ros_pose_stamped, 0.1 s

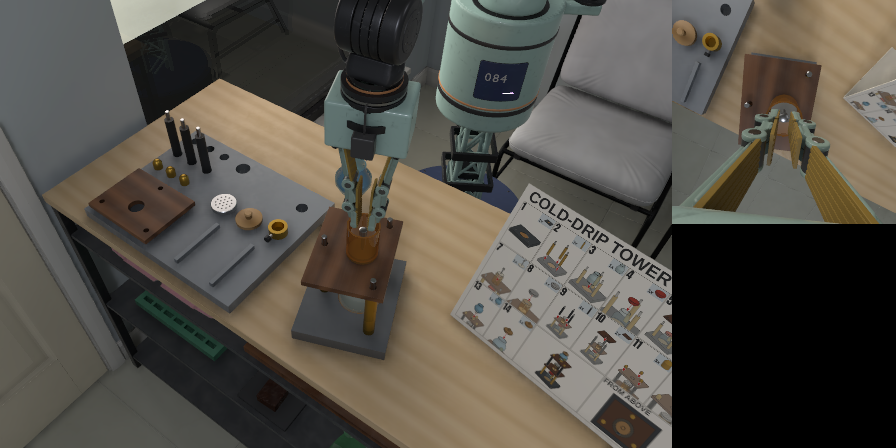R 831 -337 1087, 0 0 -100, 17 99 0, 15. Base. Camera 1480 -336 1774, -67 -5 -74, -8 100 1
pose: {position: {x: 0.8309, y: -0.3365, z: 1.0873}, orientation: {x: -0.086, y: -0.996, z: 0.001, w: 0.000}}
gripper: {position: 0.0154}
base: {forward: 0.0000, left: 0.0000, turn_left: 0.000}

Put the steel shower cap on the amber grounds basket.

pose: {position: {x: 0.8292, y: -0.3387, z: 1.0980}, orientation: {x: -0.083, y: -0.997, z: 0.001, w: 0.000}}
base: {forward: 0.0001, left: 0.0001, turn_left: 0.000}
